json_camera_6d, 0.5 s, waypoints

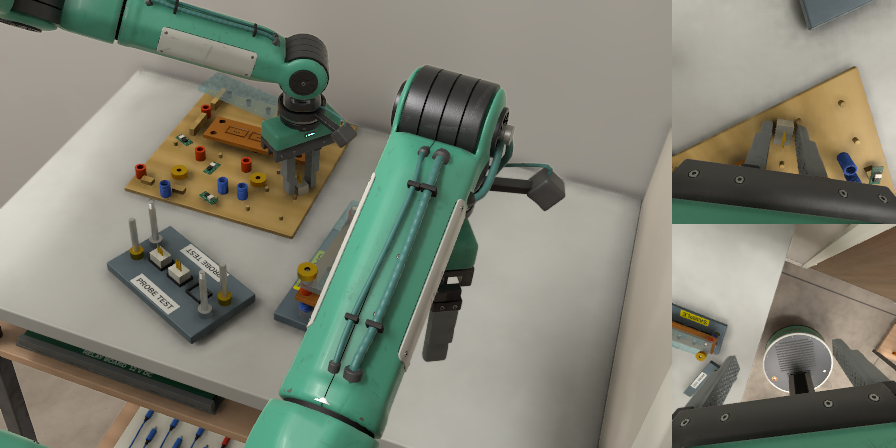R 79 70 836, -5 73 68, 15 68 -72, 110. L -56 -66 1377, -5 73 68, -84 33 -42, 27. Base. Camera 917, 5 -73 -68
{"right": {"position": [0.079, 0.070, 0.836], "rotation": [0.987, -0.071, 0.145, 0.155, 0.676, -0.720], "gripper": 0.110}, "left": {"position": [-0.056, -0.066, 1.377], "rotation": [0.534, 0.595, -0.601, -0.844, 0.332, -0.422], "gripper": 0.027}, "base": [0.000, 0.000, 0.000]}

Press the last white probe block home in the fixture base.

{"right": {"position": [0.079, 0.070, 0.836], "rotation": [0.987, -0.071, 0.145, 0.155, 0.676, -0.720], "gripper": 0.110}, "left": {"position": [-0.056, -0.070, 1.373], "rotation": [0.534, 0.599, -0.597, -0.844, 0.334, -0.419], "gripper": 0.000}, "base": [0.000, 0.000, 0.000]}
